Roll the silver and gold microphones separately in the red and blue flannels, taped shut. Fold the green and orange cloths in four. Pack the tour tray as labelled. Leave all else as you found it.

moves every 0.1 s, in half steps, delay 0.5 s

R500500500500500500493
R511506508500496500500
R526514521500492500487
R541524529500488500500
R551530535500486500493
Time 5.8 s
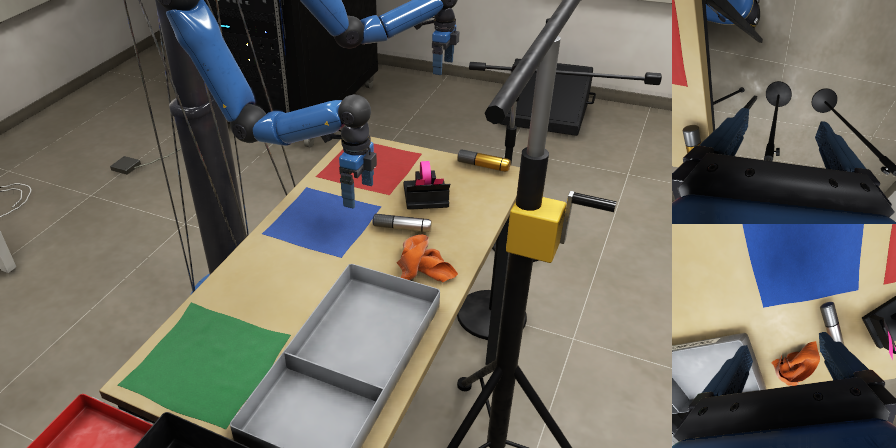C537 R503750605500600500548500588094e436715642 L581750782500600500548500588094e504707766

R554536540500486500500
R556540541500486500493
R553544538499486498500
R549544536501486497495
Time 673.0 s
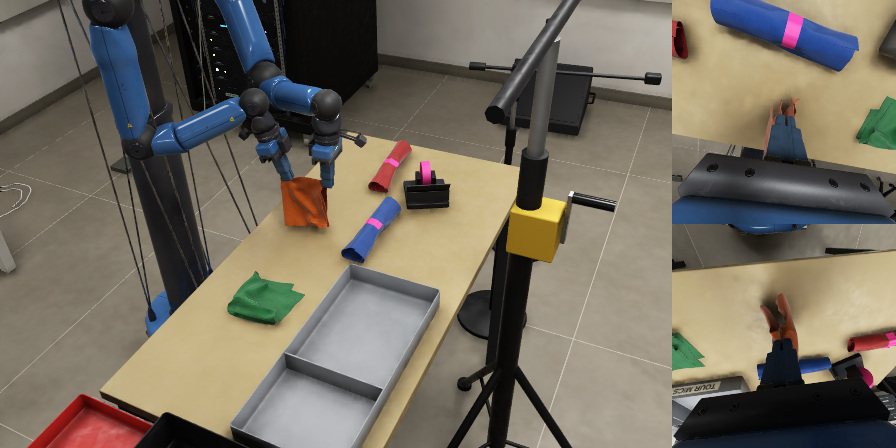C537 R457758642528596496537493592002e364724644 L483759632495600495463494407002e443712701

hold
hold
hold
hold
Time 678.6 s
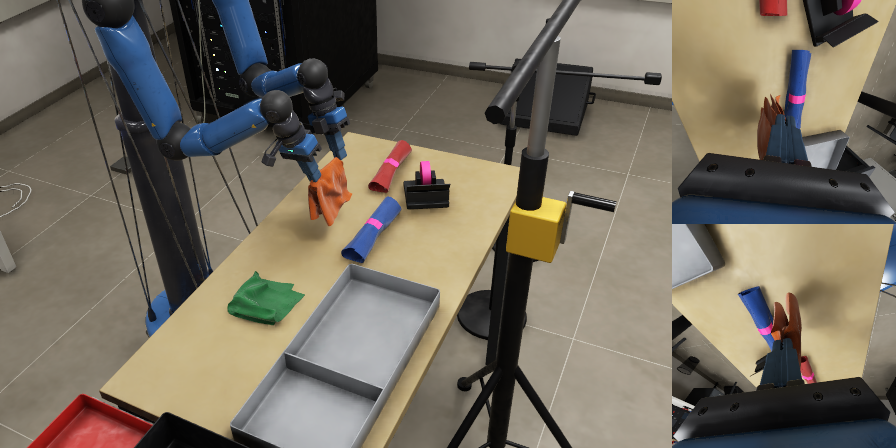C537 R476743618532594511421520559002e389720636 L493744641525594478576467444002e435719714

R500500500
hold
hold
hold
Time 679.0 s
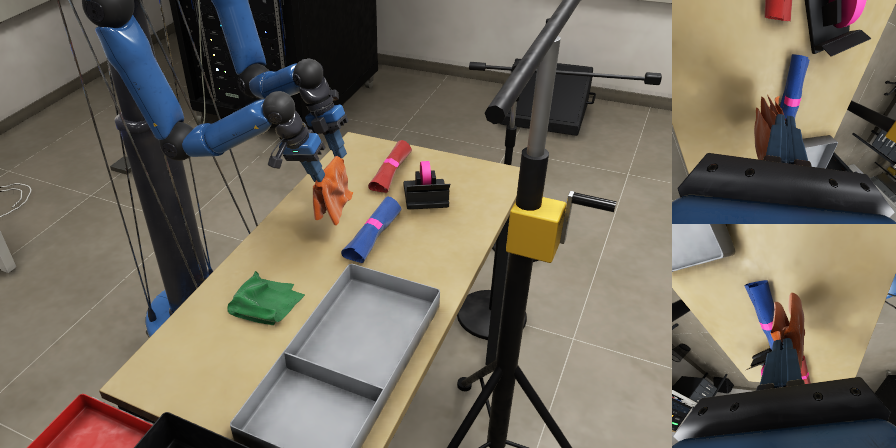C537 R479742616534593513416524548002e391720635 L493743642530593479581463454002e434719715

hold
hold
hold
L500500500
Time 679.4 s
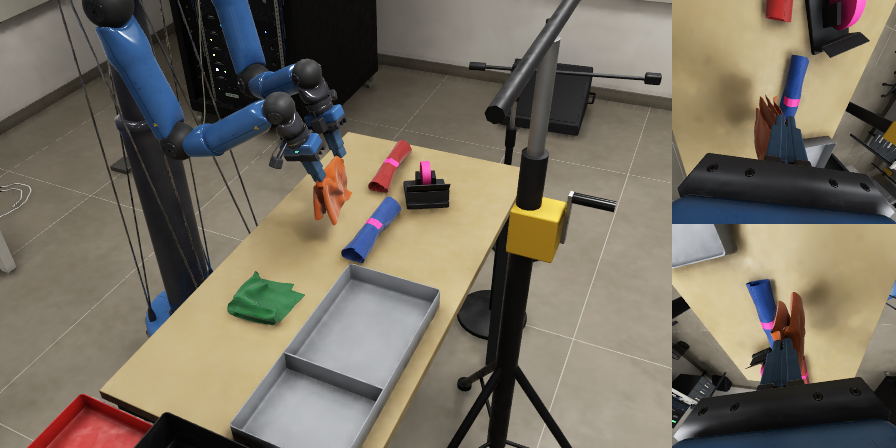C537 R480742616534593513415525547002e391720634 L493743642531593479581463455002e433719715

hold
hold
hold
hold
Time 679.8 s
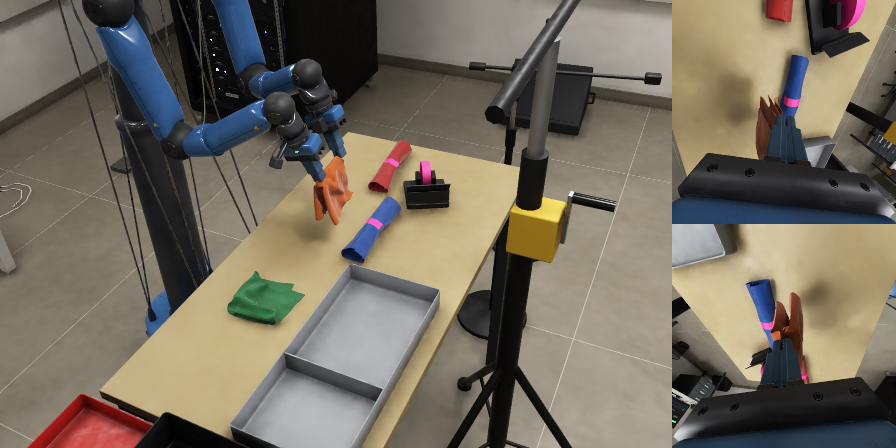C537 R480742616534593513415524547002e391720634 L493743642531593479581463455002e433719715

hold
hold
hold
hold
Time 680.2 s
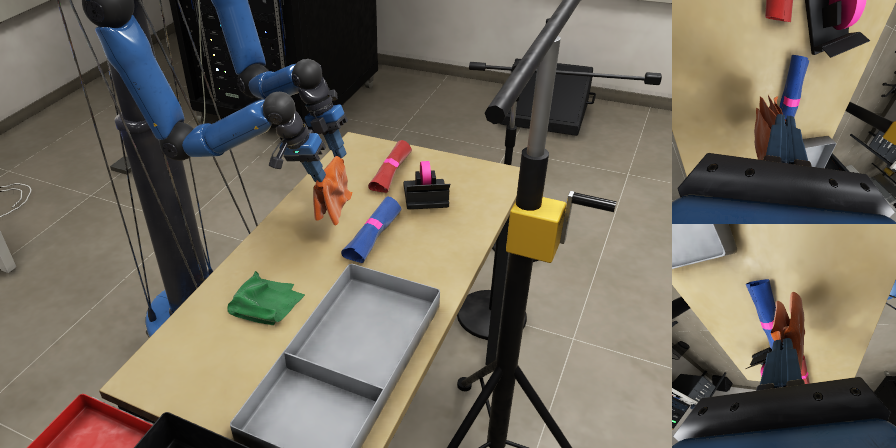C537 R480742616534593513415524547002e391720634 L493743642531593479581463455002e434719715

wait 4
B500497500
B501491500
B503483500
B504474500
B505466500
B506459500
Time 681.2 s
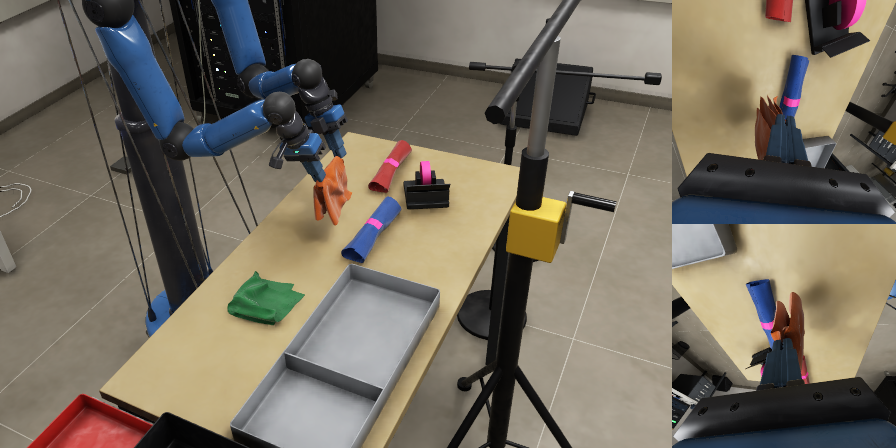C537 R480742616534593513415524547002e391720634 L493743642531593479581463455002e434719715

B507454500
B508449500
B509445500
B509442500
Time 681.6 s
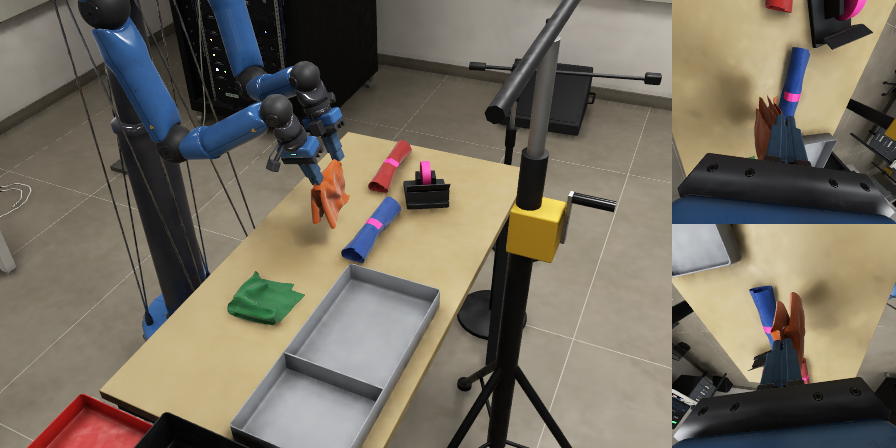C537 R478742611534593512415525547002e389720628 L491743636531593478581462455002e431719709

B509439501
B509437501
B510437500
B510438499
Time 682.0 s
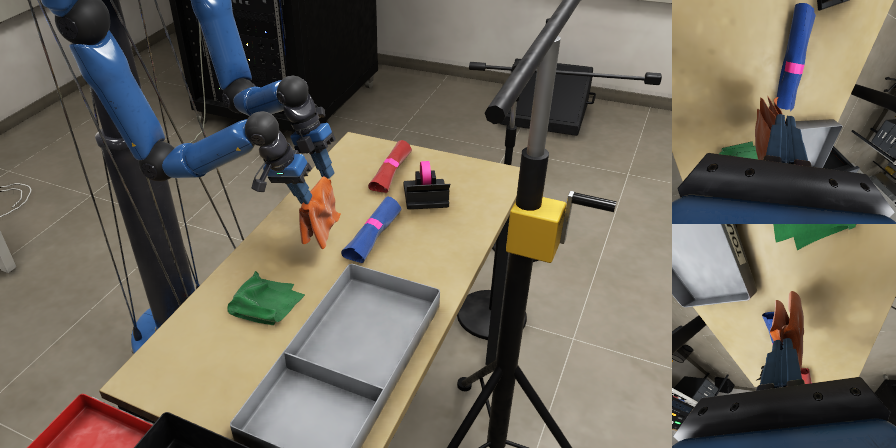C537 R470742590534593513415524547002e382720609 L484743616531593479581463455002e424719689

B509440500
B508443501
B508447500
B508451500
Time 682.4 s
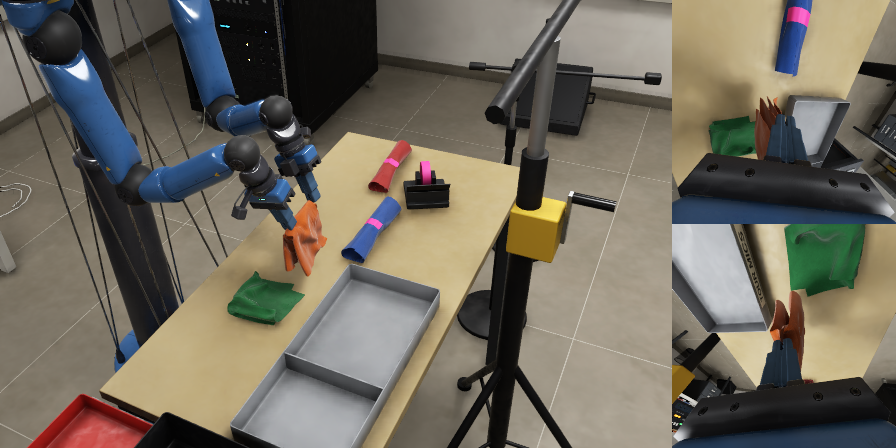C537 R461742565534593513415524547002e372720583 L475743590531593479581463455002e415719664

B507457500
B505464500
B504471500
B503479500
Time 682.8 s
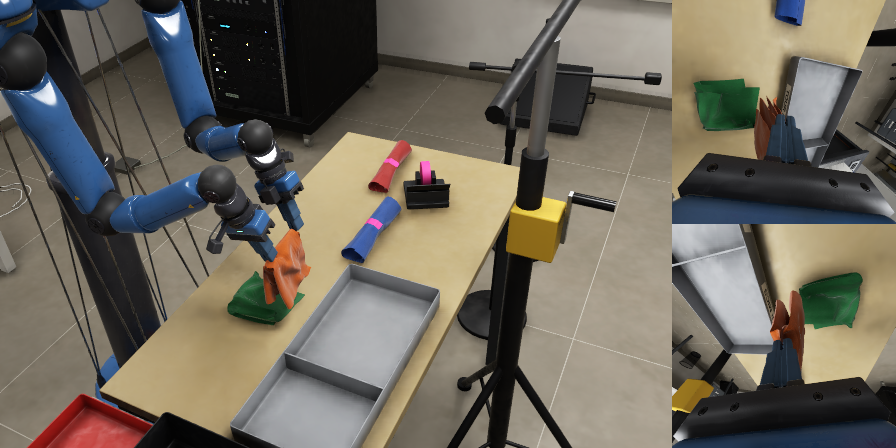C537 R452742541534593513415524547002e363720557 L466743567531593479581463455002e405719638

B502487500
B501494500
hold
B500499500
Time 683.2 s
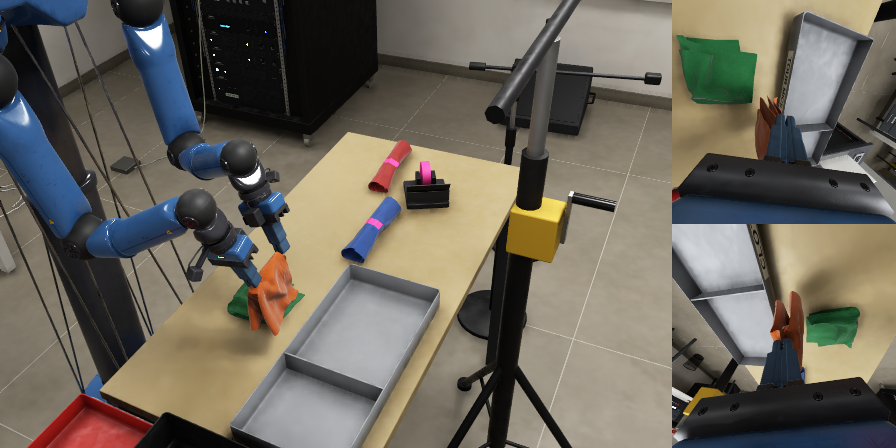C537 R445742519534593513415524547002e356720538 L458743545531593479581463455002e398719619

hold
B501497500
B501495500
B501494500
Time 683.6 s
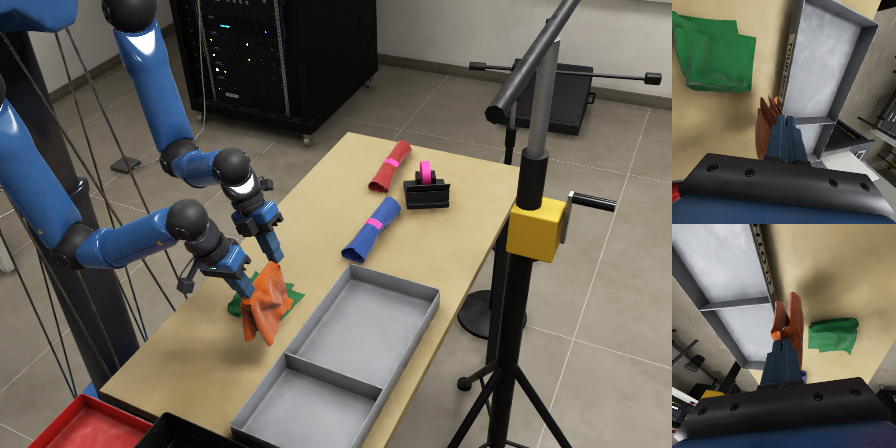C537 R442742513534593513415524547002e354720532 L456743539531593479581463455002e396719613

B501494500
B501494500
B501493500
B501492500
